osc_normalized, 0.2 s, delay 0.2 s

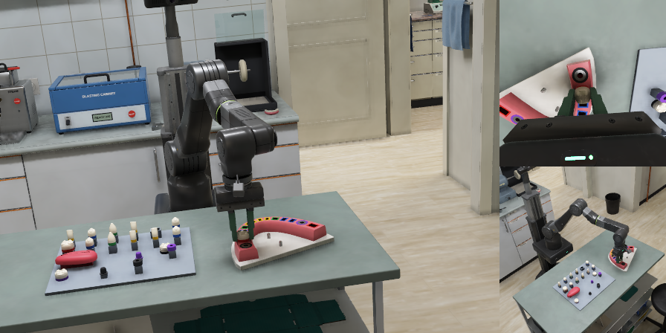R 719 127 936, 0 0 -100, 3 -100 0, 28. Base. Camera 2191 44 1567, -95 7 -30, 10 99 -8

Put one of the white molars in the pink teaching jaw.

[0.000, 0.000, 0.000, 0.000, 0.000, 0.000, 0.31, 0.000, 0.000, 0.000]
